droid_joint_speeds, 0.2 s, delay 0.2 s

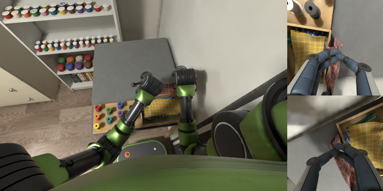R joints 5 -9 133 -13 -78 -167, 458 -283 135, 11 -6 -99, -93 35 -13, 0, tips 0 0 143, 12 10 146, -12 11 145. L joints -49 11 110 -35 -85 -138, 459 -98 134, 15 -1 -99, 99 2 15, 0, tips 0 12 141, 12 0 142, -12 2 144. Torso joints 603. Base. Camera 94 -13 808, 43 -8 -90, -18 -98 0

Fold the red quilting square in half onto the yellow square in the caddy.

[0.00, -0.28, 0.12, -0.02, 0.20, 0.05, 1.00, 0.000, 0.000, 0.000, 0.000, 0.000, 0.000, 0.000, 0.000, 0.000, -0.16, -0.18, 0.13, -0.14, 0.02, 0.14, 1.00, 0.000, 0.000, 0.000, 0.000, 0.000, 0.000, 0.000, 0.000, 0.000, 0.000, 0.000, 0.000, 0.00]
